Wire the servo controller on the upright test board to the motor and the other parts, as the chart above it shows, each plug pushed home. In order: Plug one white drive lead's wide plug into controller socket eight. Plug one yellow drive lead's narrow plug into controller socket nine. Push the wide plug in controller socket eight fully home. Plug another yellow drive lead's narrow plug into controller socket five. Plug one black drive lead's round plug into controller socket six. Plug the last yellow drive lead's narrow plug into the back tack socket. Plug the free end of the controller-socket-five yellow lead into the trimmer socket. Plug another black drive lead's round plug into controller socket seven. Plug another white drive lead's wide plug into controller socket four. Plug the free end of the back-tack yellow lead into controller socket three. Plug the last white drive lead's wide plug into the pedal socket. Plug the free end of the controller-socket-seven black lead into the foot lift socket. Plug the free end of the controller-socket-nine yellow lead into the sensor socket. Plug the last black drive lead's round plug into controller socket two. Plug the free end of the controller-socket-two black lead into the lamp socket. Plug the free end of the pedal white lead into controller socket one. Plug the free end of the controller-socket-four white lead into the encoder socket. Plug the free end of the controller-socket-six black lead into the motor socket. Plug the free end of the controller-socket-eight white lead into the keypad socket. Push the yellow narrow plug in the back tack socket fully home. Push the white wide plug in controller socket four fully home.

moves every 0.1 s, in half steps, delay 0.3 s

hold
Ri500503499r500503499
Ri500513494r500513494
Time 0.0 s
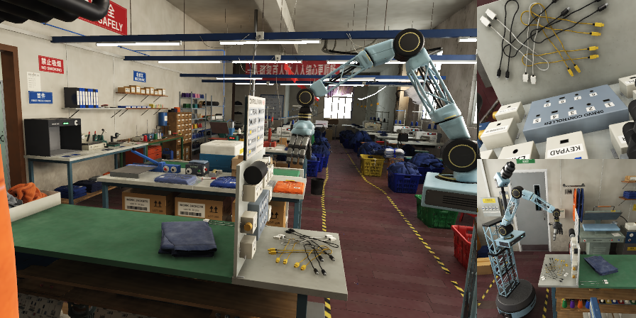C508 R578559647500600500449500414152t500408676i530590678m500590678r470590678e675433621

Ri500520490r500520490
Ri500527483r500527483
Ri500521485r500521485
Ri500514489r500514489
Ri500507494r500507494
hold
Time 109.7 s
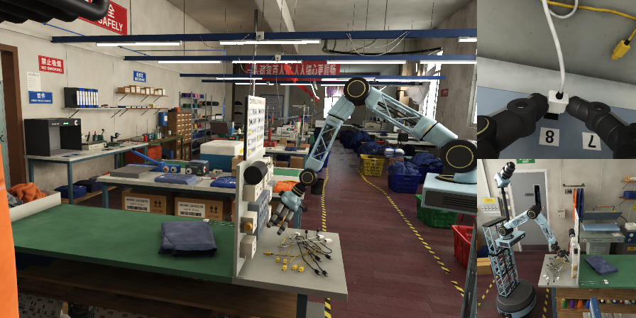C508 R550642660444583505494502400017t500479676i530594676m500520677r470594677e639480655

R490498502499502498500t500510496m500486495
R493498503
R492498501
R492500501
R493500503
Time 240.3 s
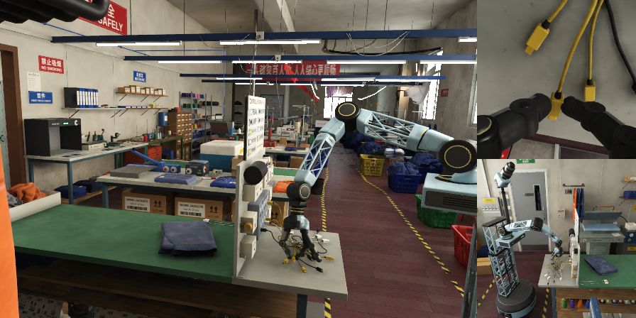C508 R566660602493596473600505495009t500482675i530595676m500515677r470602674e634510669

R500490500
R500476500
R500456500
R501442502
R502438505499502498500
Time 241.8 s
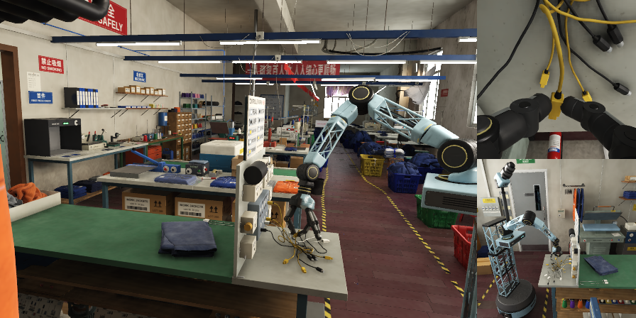C508 R574642631481595477587506451008t500483675i530594676m500514677r470605672e655487678

R522502604500546500500
R522502604501544502500
R520502605501544502500
R520500605501546502500
R520500605501546502500
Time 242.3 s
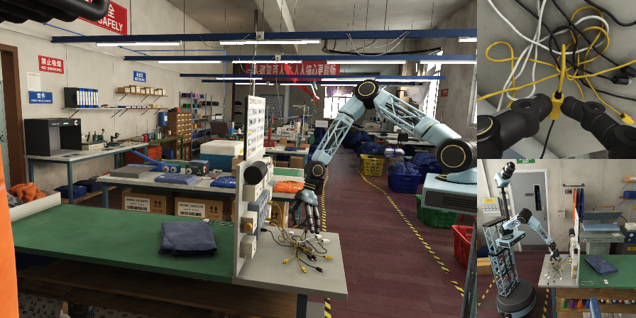C508 R580642657474595485563505422008t500483675i530594676m500514677r470605672e662482681

R518500606501544502500
R517502604501544502500
R514502603501544502500
R508500597503542501500
R486500583503534501500
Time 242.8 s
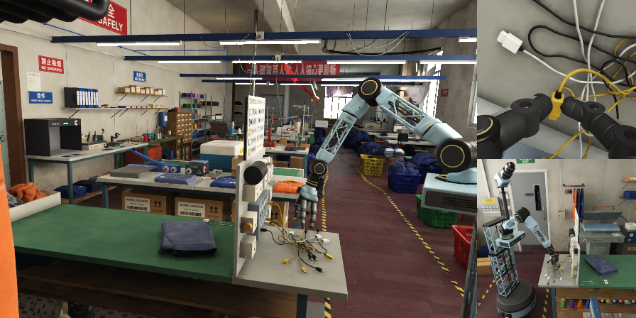C508 R585643688468595498521505402008t500483675i530594676m500514677r470605672e668479683

R458498564503524501500
R432498545502512499500
R417498530
R424504520t500518492m500473487
R440512513t500512495i500498501m500481492r500501499
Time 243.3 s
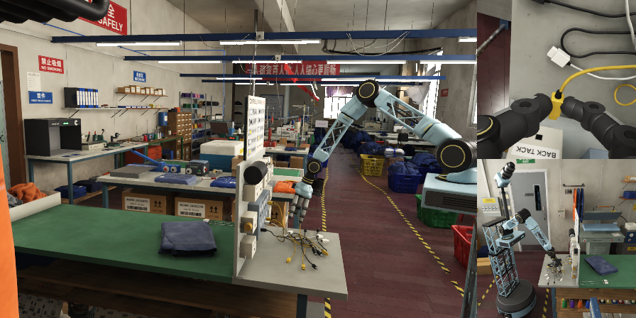C508 R578643708468594507494506400008t500483675i530594676m500514677r470605672e664483683

R460522509501500502500t500508497m500488495
R475528507i500499501r500502498
R486524504r500505497
R490514502i500501500
hold
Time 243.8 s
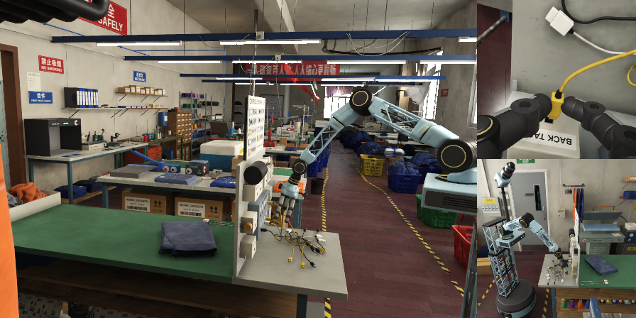C508 R564646712468594507494506400009t500483675i530593677m500515677r470602674e659492684

hold
hold
hold
hold
R496498502
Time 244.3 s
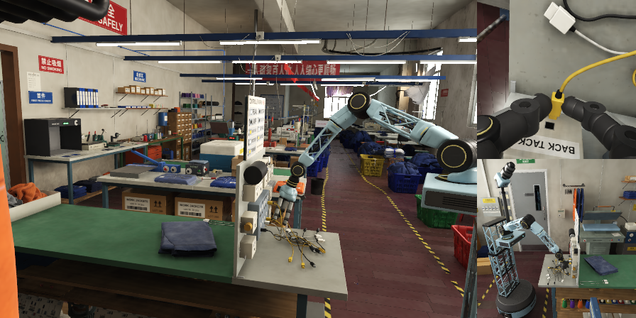C508 R563649712468594508494506400009t500483675i530594677m500515677r470607671e656495685

R493498503501500497500
R490498502500498496500
R487498501500498496500
R489496505503498497500
R491498504
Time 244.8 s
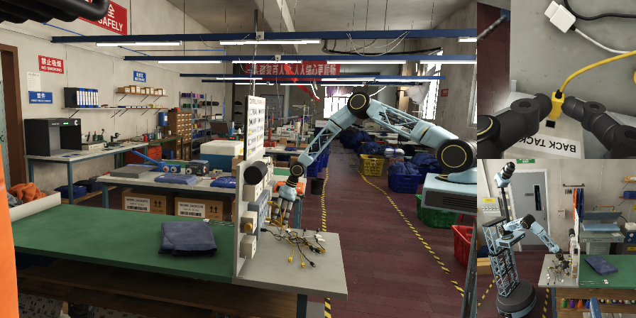C508 R561649712469595508495506400009t500483675i530594677m500515677r470607671e656496684

R490498502501500497500
R490500502
R490500502
R492500501
R492498501
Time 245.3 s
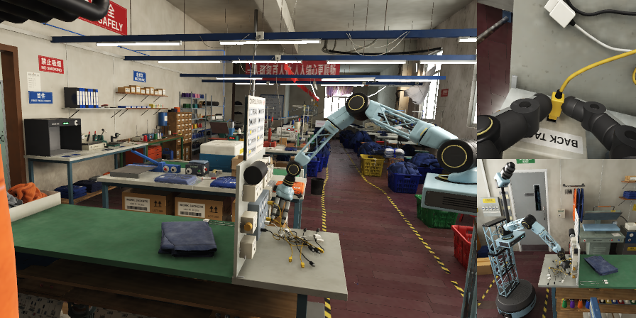C508 R558648713471595508496507400009t500483675i530594677m500515677r470607671e653497683

R490500502t500510496i500501499m500483493
R490500502t500512495m500480491
R488500503t500515493m500477489
R488500503t500517492m500474487
R487500501t500519491m500471485
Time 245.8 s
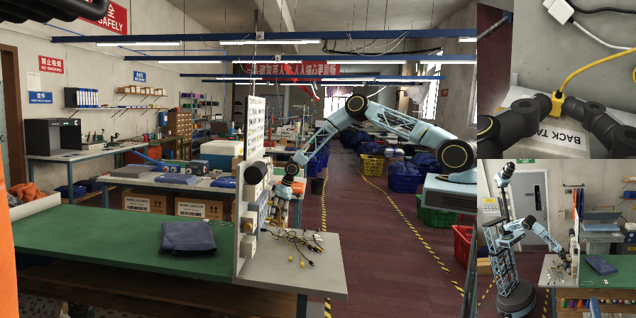C508 R557648714472596508496507400009t500483675i530594676m500515677r470607671e653498683

R500500500t500519491m500470484
hold
R500502500
hold
hold
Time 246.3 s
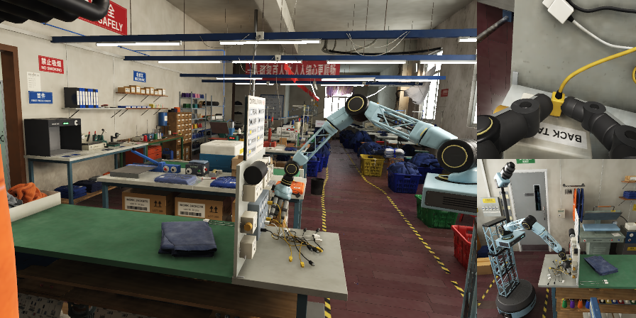C508 R557648714472596508496507400008t500484675i530595676m500515676r470607671e653498683

hold
hold
Rt500513495m500480491
R499500498t500503499m500495498
Rt500499500m500500501
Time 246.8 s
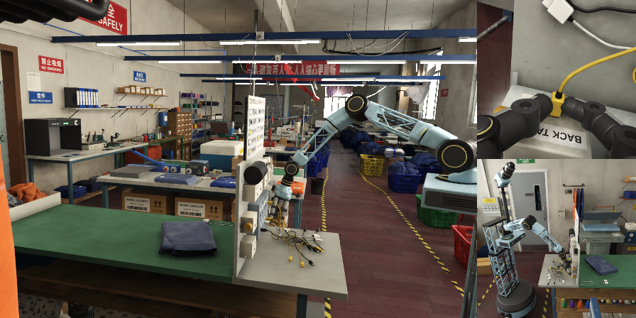C508 R557648714471595508496507400008t500484675i530595676m500515676r470607671e653498683

Rm500501500
Rt500499500
Rm500500499
Rt500496499m500502499
Rm500502499
Rt500497500
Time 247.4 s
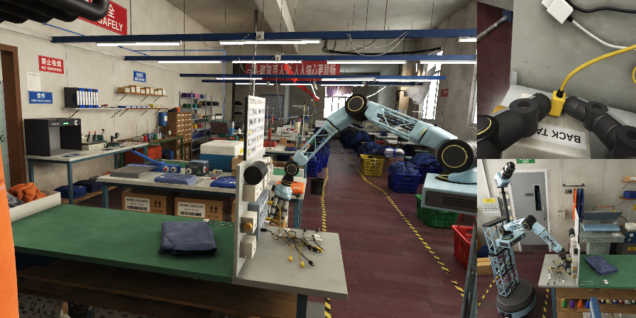C508 R557648714471595508496508400013t500482675i530595676m500518677r470607671e653498683

hold
R504500500498502501500
R514500498495506502500
R521502497493510503500
R520512500491514504500
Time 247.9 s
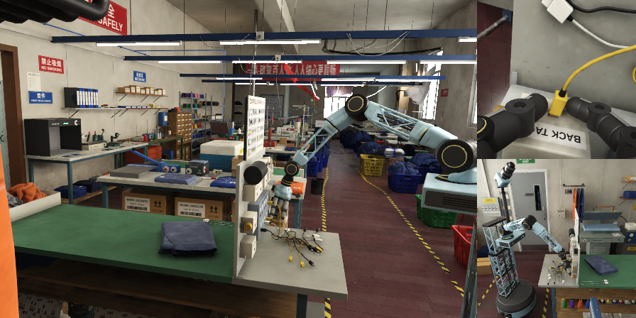C508 R557648714471595508496508400019t500478675i530595676m500520676r470607671e653498683

R513520499491512504500m500499500
R506516499t500499500i500505498m500500501r500503498
Rt500498500i500517491m500501501r500508494
Ri500520489m500502501r500511492
Rt500501501i500523484m500500501r500515488
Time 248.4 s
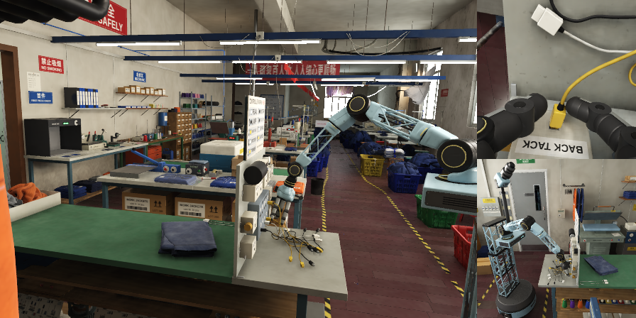C508 R561651713469595505486500401019t500478675i530595676m500520676r470607671e657500687

Rt500503501i500515488m500497501
Rt500504501
Rt500505500m500495500
Rt500505500m500495500
Rt500506500m500495500
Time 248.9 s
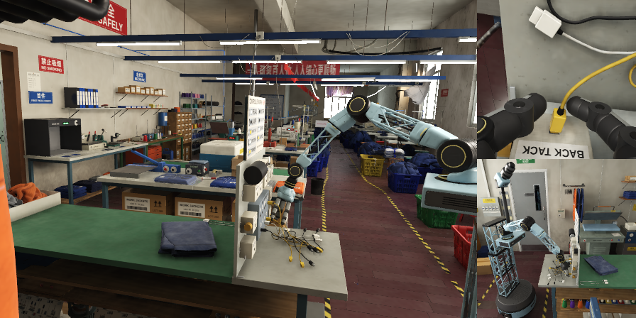C508 R561651713469595504486500401020t500478676i530621660m500521678r470622660e657500687

Rt500505500m500500499
Rt500505500
Rt500505500m500501500
Rt500505500
Rt500505500
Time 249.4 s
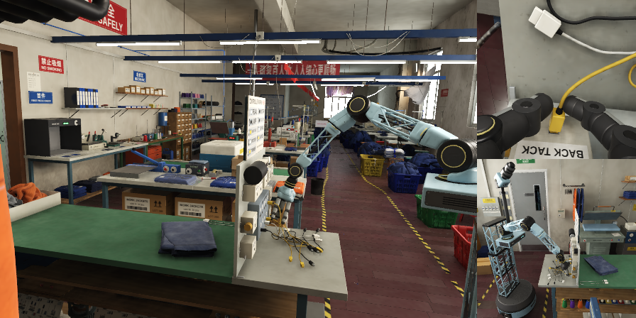C508 R561651713469595504486500401008t500486676i530624657m500517678r470625657e657500687

Rt500506498i500499502m500491497r500499501
Rt500511495i500494505m500482493r500495504
Ri500493506m500481493r500491508
R497498499t500511495i500492506m500482493
R495496498t500513494i500492506m500479491r500492506
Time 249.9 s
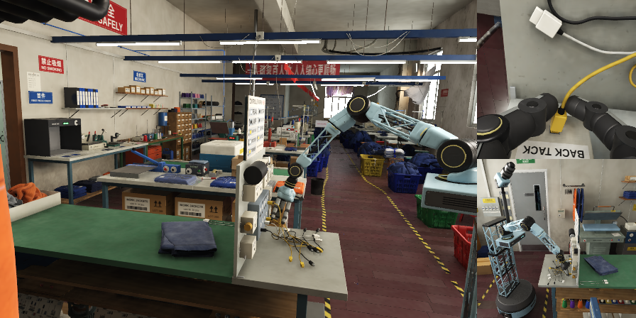C508 R561651713469595505486500401004t500490676i530624657m500517678r470624658e657500687

R492494497500500500500t500515492i500492506m500476489r500492506
R488494497t500518491i500492505m500473487r500492505
R484494498t500520490i500492505m500470485r500493505
R482496499t500522488i500492505m500467482r500495503
R480496498i500492505r500496502
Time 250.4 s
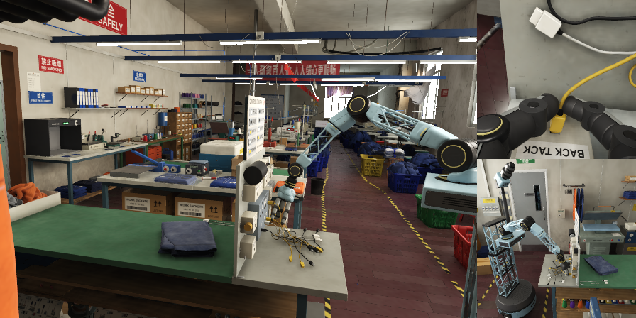C508 R561651713470595505485500401001t500491676i530612667m500515678r470611668e656499687

R477496497i500492504r500499500
R477496497i500493504m500467483r500497501
Ri500494503r500495502
Rr500494503
Rr500494503
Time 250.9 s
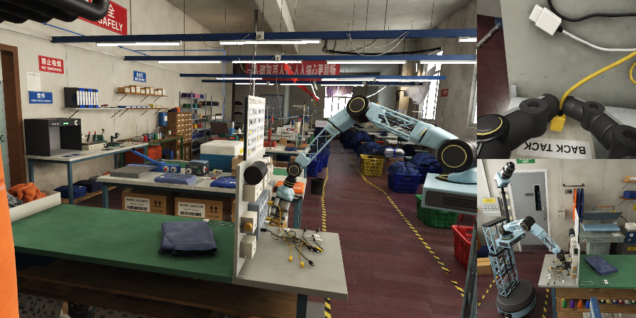C508 R560651714470595505485500401000t500491675i530599674m500514677r470604672e656500686

hold
hold
R487496495
R489496494t500520489i500501499m500469484
Rt500511493i500510495m500478490r500509495
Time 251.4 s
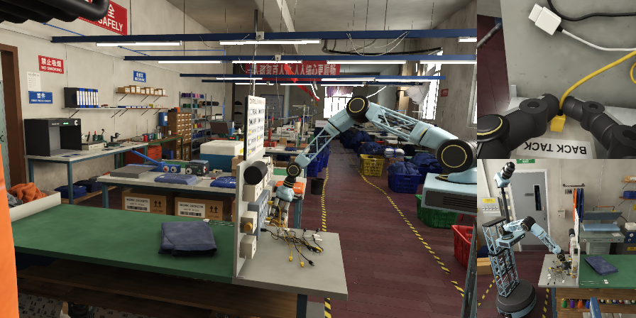C508 R560651714470595505485500401000t500491675i530595676m500514677r470596676e655500686

Rt500497499i500517491m500494498r500520488
Rt500490501i500522487m500504501r500522486
Rt500490501i500516489m500505501r500516489
Rt500491500i500512491m500506501r500512491
Ri500508493m500504501
R503500501m500501500
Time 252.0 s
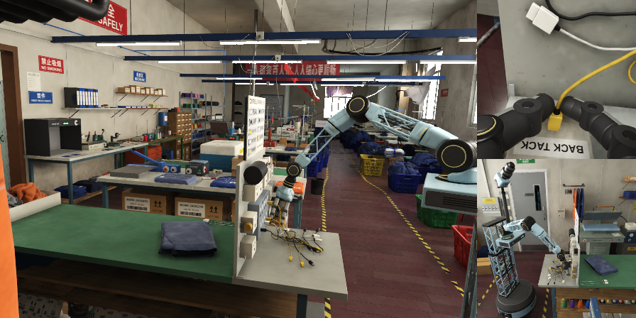C508 R559650713469595505485500401008t500484676i530615665m500515677r470616664e655500686

Rt500501500
Rt500502500m500499500
hold
hold
R499500498
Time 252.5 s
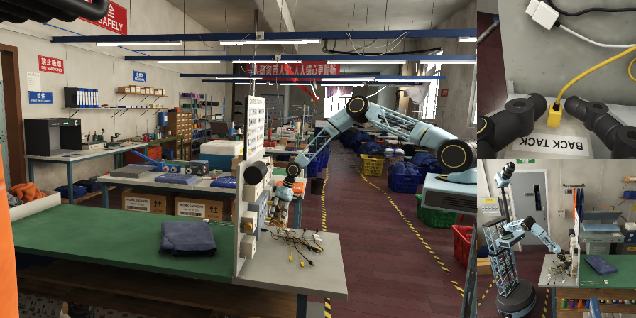C508 R558650713469595505486500401016t500479676i530625657m500518678r470625657e656500686

Rt500498500m500503500
R505498498t500497500
R515496495
R528490494
R538484492t500498500m500502500
R550478489t500495500m500505500
R561474484t500492500m500508500
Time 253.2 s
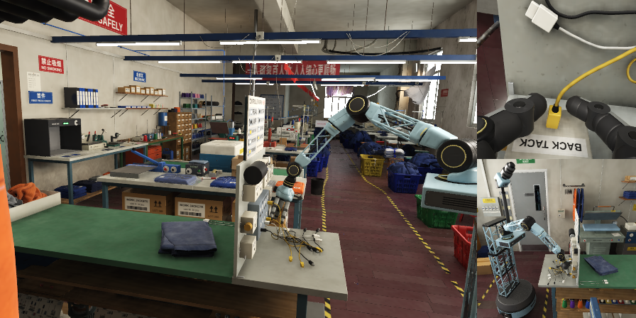C508 R560650712469595505486500401021t500477676i530625657m500521678r470625657e657498686

R576478480t500489500m500510500
R585482476499500498500t500488500m500511500
R583480466498502495500t500488500m500512500
R571470452498502490500t500488500m500512500
R551456436498502486500t500488500m500512500
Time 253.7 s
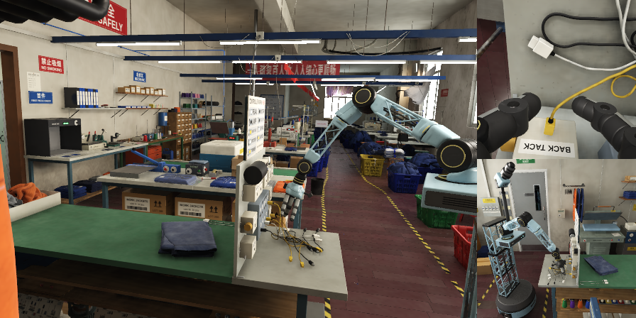C508 R577644708469595505486501401039t500468676i530625657m500530678r470625657e665484685

R535442426496502482500t500488500m500512500
R526434421496502480500t500488500m500511500
R523432418495502478500t500488500m500511500
R521430419495504478500t500488500m500511500
R521430419495504478500t500488500m500512500
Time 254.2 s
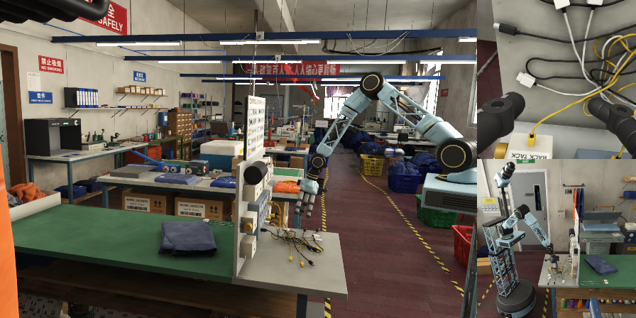C508 R592633693479598504484500401074t500451676i530625657m500548679r470625657e667466672

R523432418495502478500t500487500m500512500
R523432418495502478500t500488500m500510500
R523432418495504478500m500506499
R521432419495504478500m500503499
R523432418493502479500t500498500
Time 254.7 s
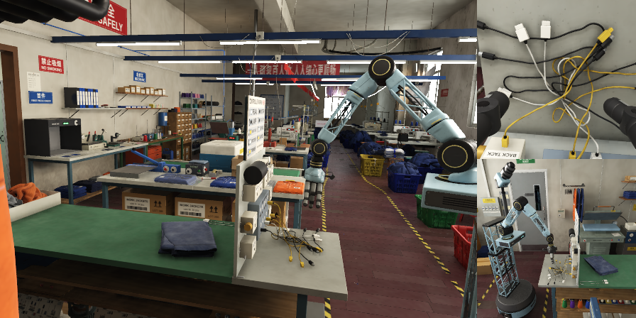C508 R599617674494600502481500402106t500435676i530625657m500564679r470625657e669454659

R521432419493502479500
R521434423496504480500
R518442431496504482500
R512458449495502485500
R508474468
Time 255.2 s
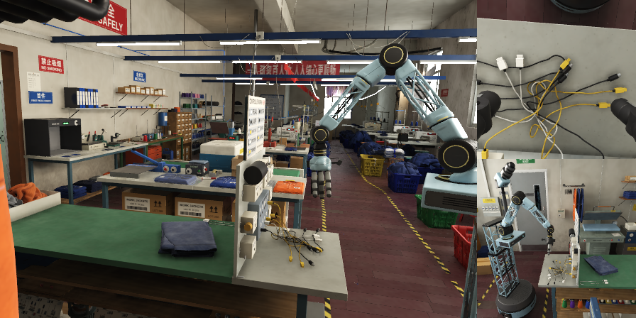C508 R606597651513599498478500402120t500427676i530625657m500570678r470625657e675441642

R501488487496500495500
hold
hold
hold
R497506497500512500500t500504499m500497500
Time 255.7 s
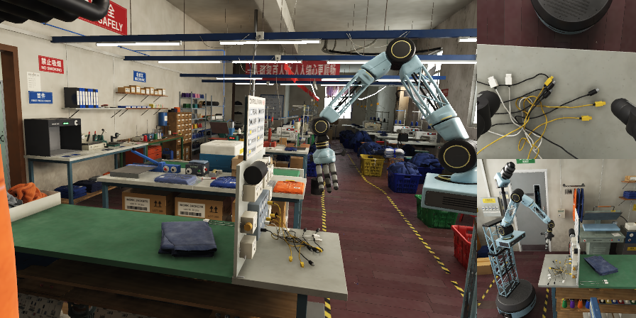C508 R609589641522598495477500403120t500427676i530625657m500570678r470625657e676439639

R494514496501526502500t500507499m500494500
R487526495502546505500t500510500m500491500
R482534495505564507500t500509500m500489500
R479540492505576507500t500507500m500489500
R478542490508580508500t500506500m500489500
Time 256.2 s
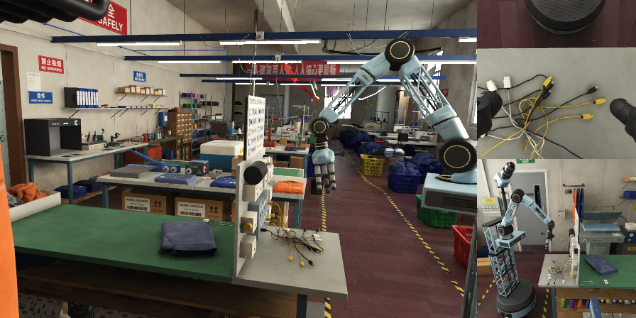C508 R608591640520598493464500407111t500432676i530625657m500566678r470625657e674440639

R478542490510580507500t500506500m500489500
R479542487509580505500t500507500m500488500
R477542488509582505500t500508500m500488500
R475544489510582502500t500508500m500488500
R477542486511580500500t500509500m500488500
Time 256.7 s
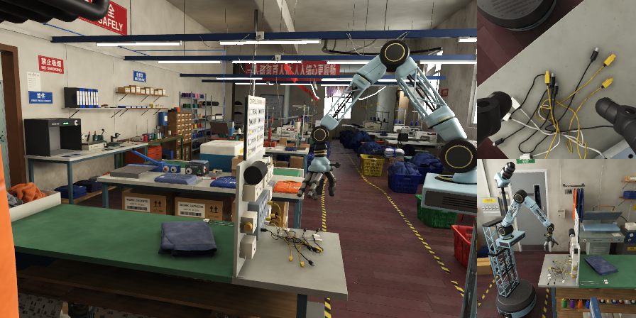C508 R602602638508599489411502454085t500442676i530625657m500549678r470625657e666443634

R475542487511580500500t500510500m500489500
R475544487511580500500t500511500m500489500
R475544489510580498500t500512500m500489500
R475544487508580494500t500512500m500494500
R475544487508580492500t500512500m500495500
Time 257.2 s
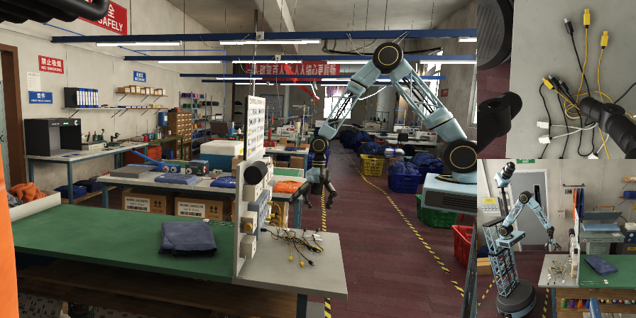C508 R595614635501600495404503529055t500454676i530625657m500532678r470625657e653448621

R475544487508580492500t500512500m500496500
R475542487506580493500m500499500
R473544488503580492500t500505498i500498502m500490497r500498502
R474544490502580490500t500501500i500501500m500499500r500500499e447556453
R474544492500580491500t500503500
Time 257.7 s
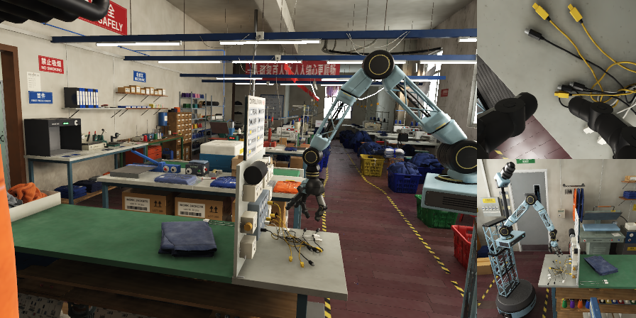C508 R589626632506600499451504587028t500471676i530625657m500522678r470625657e638459606

R475544489499580492500t500504499i500499500m500496499r500499500
R476544491499580492500t500512496i500495504m500483493r500499501
R476544491496580491500t500501501i500501499m500502501r500505496
R476544491495580493500t500501500i500504496m500501501r500505495
R477544493493580494500t500497502i500505496m500511504r500505496
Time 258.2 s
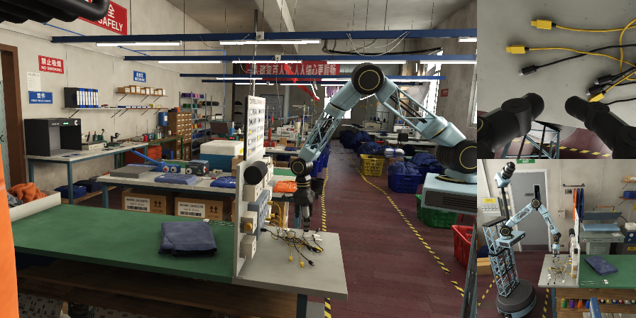C508 R582638629513599493525504597017t500476675i530622659m500516677r470619662e625474598

R478544494492580497500i500505496r500505496
R477544493490578498500r500503497
R473540494491572500500r500503497
R468536497493562499500r500501499
R470534500494542501500
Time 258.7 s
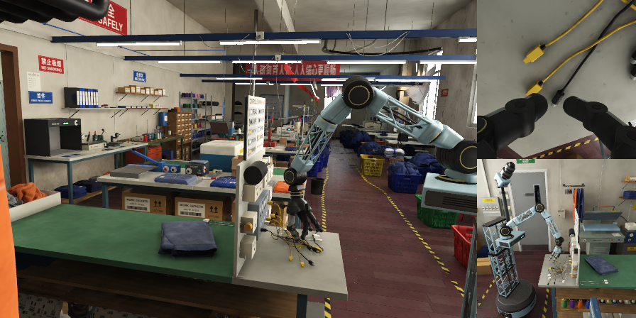C508 R575650626508597479585504553018t500478675i530623659m500519678r470623658e618486600

R473534503496522502500
R482534504499508503500
R492536501
R498530501
R501518502
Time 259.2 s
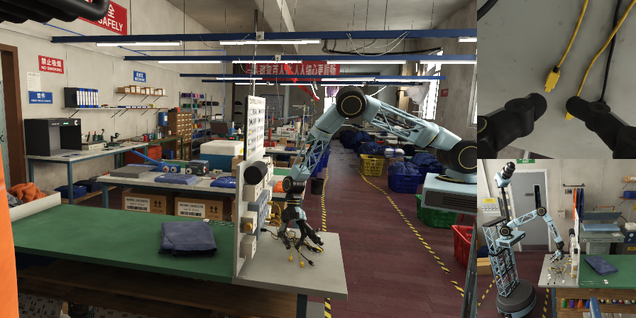C508 R568660625499596472599505514020t500477676i530624657m500520678r470625657e614495605

R503508501
R502502499
hold
hold
hold
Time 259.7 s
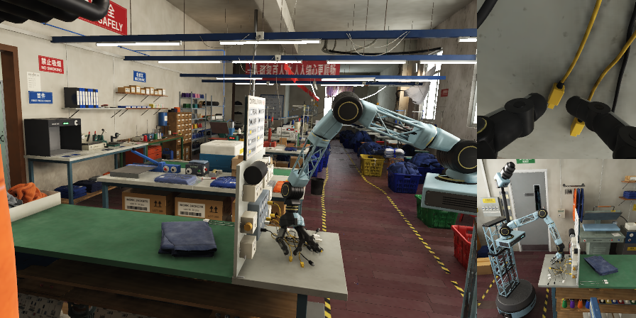C508 R567665625499596472599505514020t500477676i530624657m500520678r470625657e613499606

R499502498500502500500
R501506497
R501510497500504500500
R501510497
R499510498e496510495
R500510500e496512495
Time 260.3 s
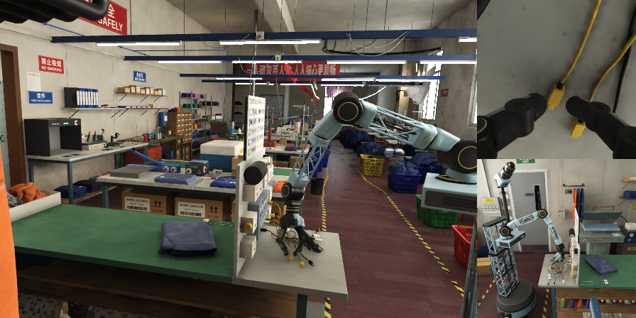C508 R567666625498596472599505513020t500477676i530624657m500520678r470625657e613499606

R500508500
R501508502
R501506502
R500506500
R500506500
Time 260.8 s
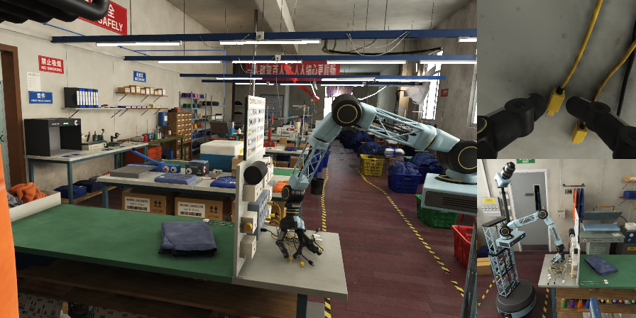C508 R567669625498596472599505512020t500477676i530624657m500520678r470625657e612501606

R500506500
R500500500
hold
hold
hold
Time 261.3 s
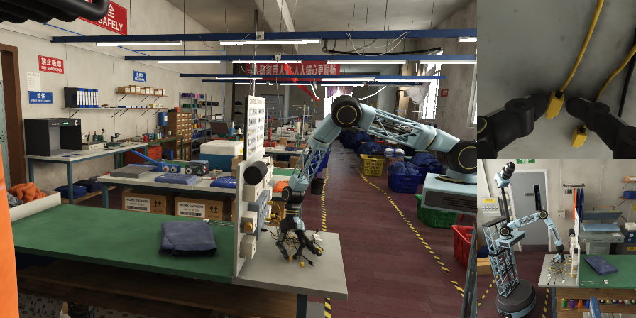C508 R567670625498596472599505512019t500477676i530624657m500520678r470625657e611502606

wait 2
R500506500m500501501
R500512500t500501500m500499500
Rt500505500m500496501
Rm500497501
hold
Rt500505500m500497501
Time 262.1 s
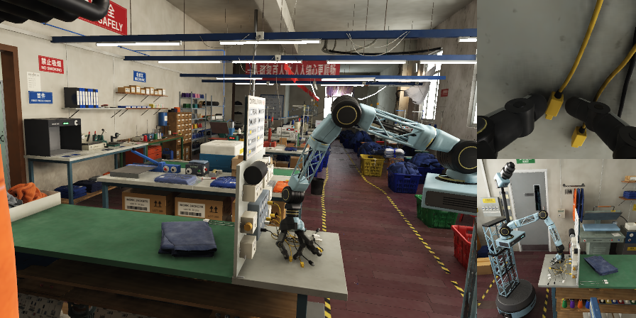C508 R567670625498596472599505512017t500479676i530624657m500519677r470625657e611503606

Rt500504499m500496499
Rt500511495i500496503m500483493r500494505
Rt500519491i500493506m500472486r500493506
Rt500520490i500493506m500470485r500492506
R503508501t500520491i500492506r500492506
